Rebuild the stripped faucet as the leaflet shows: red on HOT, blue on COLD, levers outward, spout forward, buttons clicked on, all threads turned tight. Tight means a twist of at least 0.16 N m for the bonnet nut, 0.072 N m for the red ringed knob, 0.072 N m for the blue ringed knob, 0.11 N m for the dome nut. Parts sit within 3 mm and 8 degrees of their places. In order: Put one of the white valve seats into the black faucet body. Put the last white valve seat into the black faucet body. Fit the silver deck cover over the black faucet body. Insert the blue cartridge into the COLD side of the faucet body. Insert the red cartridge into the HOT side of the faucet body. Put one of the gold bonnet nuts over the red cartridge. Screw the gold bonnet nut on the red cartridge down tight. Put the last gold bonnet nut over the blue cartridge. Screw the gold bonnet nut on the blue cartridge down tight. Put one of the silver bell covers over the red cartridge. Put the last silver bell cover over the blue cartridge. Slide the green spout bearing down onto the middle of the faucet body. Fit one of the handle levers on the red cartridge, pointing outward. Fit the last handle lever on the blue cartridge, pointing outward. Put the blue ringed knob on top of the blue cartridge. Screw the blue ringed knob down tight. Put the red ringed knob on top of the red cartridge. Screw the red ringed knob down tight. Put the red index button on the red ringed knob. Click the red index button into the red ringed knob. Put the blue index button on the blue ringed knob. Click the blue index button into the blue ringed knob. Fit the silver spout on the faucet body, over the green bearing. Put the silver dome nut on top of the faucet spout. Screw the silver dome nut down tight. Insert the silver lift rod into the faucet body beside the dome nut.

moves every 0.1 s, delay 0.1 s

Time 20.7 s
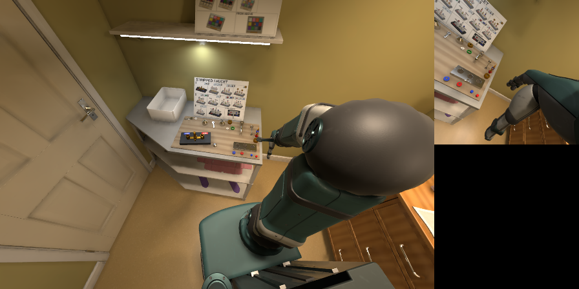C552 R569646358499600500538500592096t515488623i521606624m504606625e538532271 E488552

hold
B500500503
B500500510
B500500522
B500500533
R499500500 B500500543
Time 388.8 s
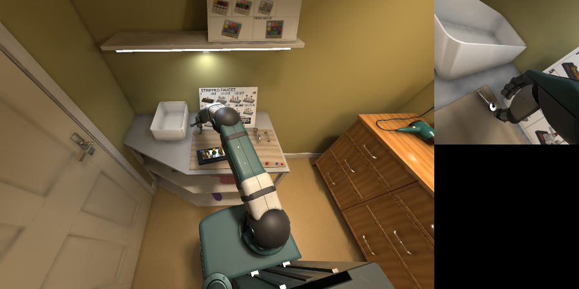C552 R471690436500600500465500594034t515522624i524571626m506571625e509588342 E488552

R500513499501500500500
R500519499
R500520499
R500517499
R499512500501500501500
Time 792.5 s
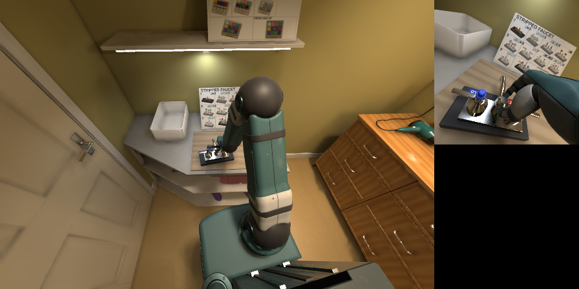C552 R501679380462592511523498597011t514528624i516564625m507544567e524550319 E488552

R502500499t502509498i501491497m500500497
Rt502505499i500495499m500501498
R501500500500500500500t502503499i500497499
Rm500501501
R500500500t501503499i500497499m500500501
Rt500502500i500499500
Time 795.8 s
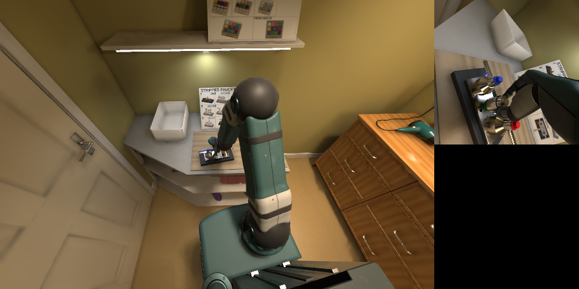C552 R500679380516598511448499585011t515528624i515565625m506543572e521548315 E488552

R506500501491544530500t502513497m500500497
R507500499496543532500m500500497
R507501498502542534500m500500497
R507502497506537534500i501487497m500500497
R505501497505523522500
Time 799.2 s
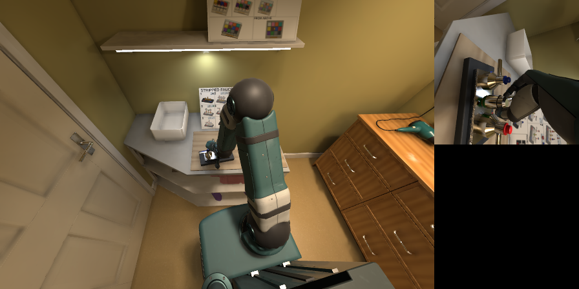C552 R500679380530586541420500560014t515527624i515568625m506543574e519549316 E488552

R500499501497504503500t500501500i500499500
R501499501494508505500t501506499i501495499
R503499503488520514500t501512497i501491497m500500497
R503499505482533522500t502514496i502487496
R504498505482541527500m500500497
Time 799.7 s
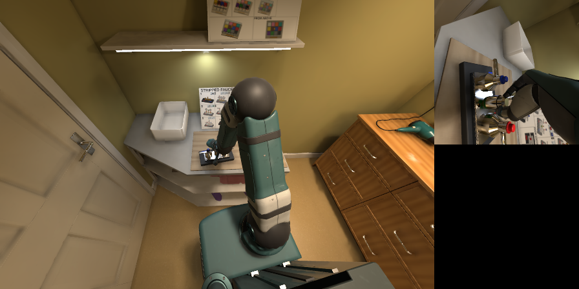C552 R500679380526593526431499572011t515529624i515565625m506543573e521548315 E488552

R506499504486543529500t502513497m500500497
R506500502491544530500m500500497
R507501500496543532500m500500497
R507502498502542534500
R507502497506537534500m500500497
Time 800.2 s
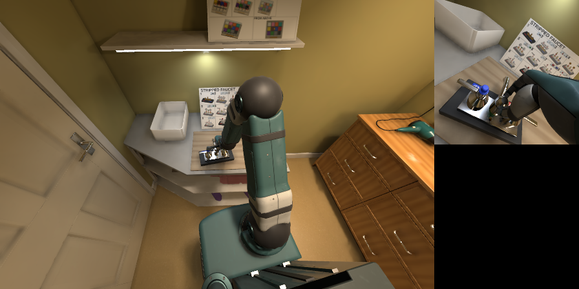C552 R501679380479598501501499600010t514529624i515565625m507543568e524549316 E488552

R505502498505523523500
R502501499502509509500m500500497
hold
hold
Rt502514496m500501499
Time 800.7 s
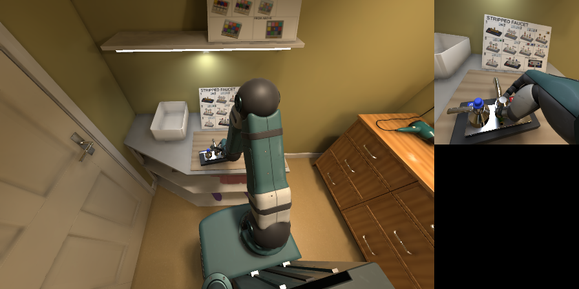C552 R501680380452585519536500593011t515528624i516564625m507543564e524551320 E488552

hold
hold
Rt501507499i500494499
Rt500499500i500499500m500499500
Rt500498500i500502500
Rt500496500i500504500
hold
Ri500501500
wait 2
R498499501498491491500
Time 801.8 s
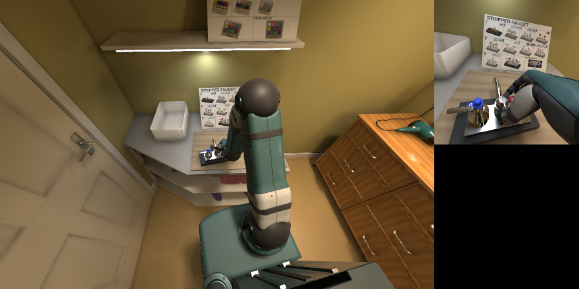C552 R501680380452586519536500593017t514524625i515568625m507543563e524551320 E488552

R496498503495475475500m500500501
R494497503495462465500m500500503
R493497502499456464500i500501500m500500506
R493499500505454466500m500500506
R494500498511453468500i500501500m500500503
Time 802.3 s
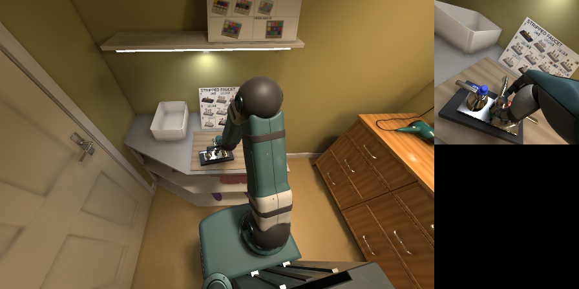C552 R501679380494600500480499598017t514524625i515568625m507543568e523548316 E488552

R495501496517453469500i500501500m500500502
R495502494523455470500m500500502
R496502494521467477500m500499503
R498501496511484489500m500500502
R500500499503496497500m499500502
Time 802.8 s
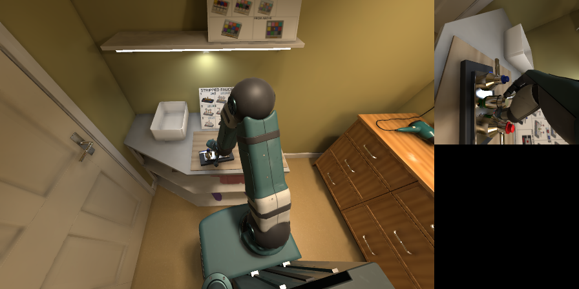C552 R500679380530586541420500560018t514524625i515570625m507542572e519549316 E488552

hold
R500500500500500500500m500501502
hold
Rt501506500i500495500m500501501
R500500500498502501500
R500500501498503502500t501506500i500495500
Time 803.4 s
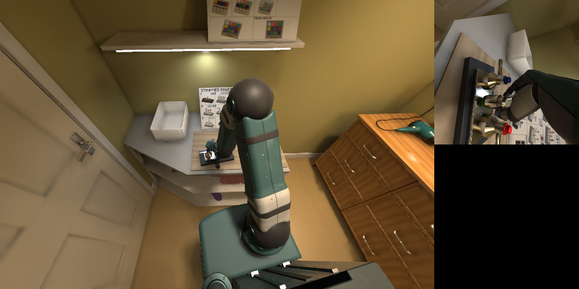C552 R500679380530586541420500559014t515527625i515567625m506543574e519549316 E488552

R500500501498503502500t500502500i500499500
R500500501497503502500t501506498i501495498m500500499
R501499501496505503500t501511496i501490497m500500497
R502499503491513509500t501515496i501487497
R502498504484527518500t501513496m500500497
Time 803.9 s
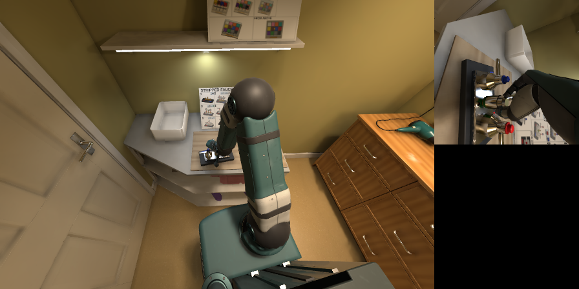C552 R500680380527591530427499568011t515529624i515565625m506544572e520549315 E488552

R503498505481538525500i502488497m500500497
R505499505484542528500m500500497
R506499503489544529500m500500497
R507500501494544531500
R507501499499543533500t503513497m500500497
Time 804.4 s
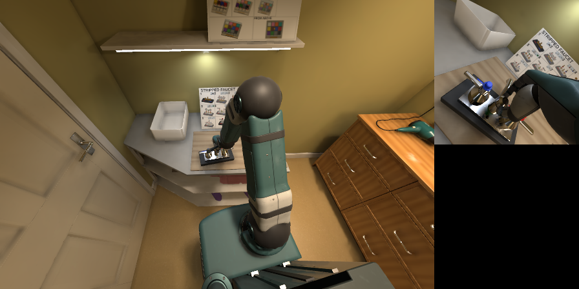C552 R501679380485599500494499600011t514529624i516565625m506544568e524548316 E488552

R507502497504540535500
R506502497505530529500m500500497
R503501499503515515500
hold
R501500500m500501498
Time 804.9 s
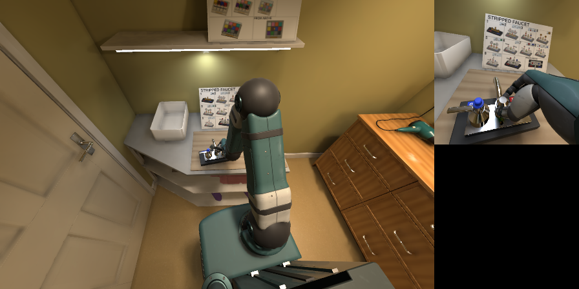C552 R501680380452586518536500593011t514529624i516564625m506544564e524551320 E488552

R501500500500500500500
hold
Rt501507499i500495499
Rt499500500i500499500m500499501
Rt500498500i500502500
Rt500496500i500504500
hold
Ri500502500
hold
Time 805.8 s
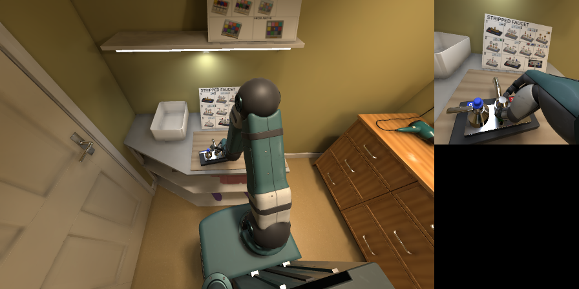C552 R501680380452586519536500593017t514524625i516569625m506544564e524551320 E488552

hold
R498500501499491491500
R495499503495475476500
R494497503495462466500m500500503
R494497502499456464500m500500506
R494498500505454466500i500501500m500499507
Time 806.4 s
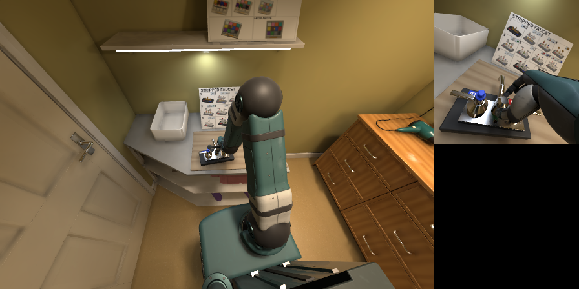C552 R501680380476597503505498600018t514524625i516569625m506544564e524549317 E488552

R493499498511453468500t501500500m500500506
R494501496517454469500m500500502
R496503494523455470500i499500500m500500502
R497502494521466477500m500500502
R498501496511484489500
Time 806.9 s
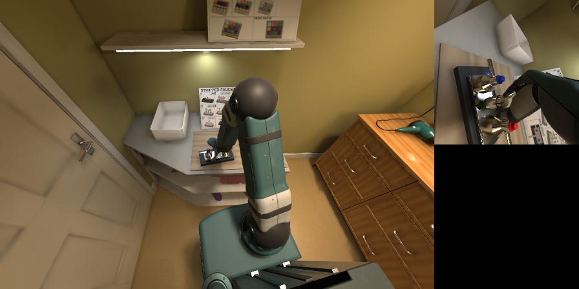C552 R500680380526592529429499570018t515524625i516570625m506543572e520549315 E488552

R499500499503496497500m500501502
hold
R500500500
Rt500506500i500494500
R500500500498502501500
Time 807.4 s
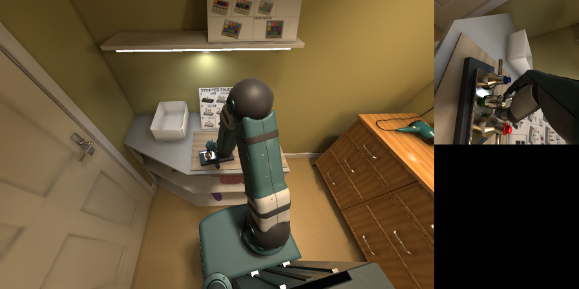C552 R500679380530586542419500559017t515525625i515569626m507544574e519549316 E488552

R500500501498503502500i500494500
R501500501498503502500t500502499
R501500501497503502500t500507498i501493498m500500498
R500499501496505503500t501512496i502488496m500500497
R501499502491513509500t501513497i502487496m500500497
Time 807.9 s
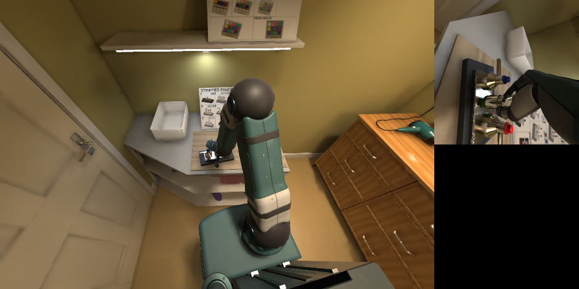C552 R500680380529588537422500563012t515528624i515565626m507544573e520549316 E488552

R503498504484527518500t501514496i502487496m500500497
R504498505481538525500m500500497
R505498504484543528500m500500497
R506499503489544530500t502513497m500500497
R507500501494544531500
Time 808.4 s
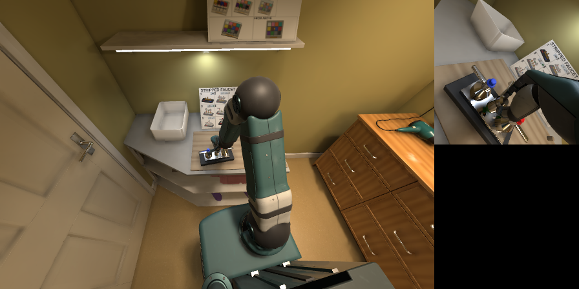C552 R500679380502600502470499595011t514529624i515564625m507544569e522548315 E488552

R507501499499542533500t503513497m500500497
R507502497504540536500
R506502497505530529500m500500497
R503501498503515515500
hold
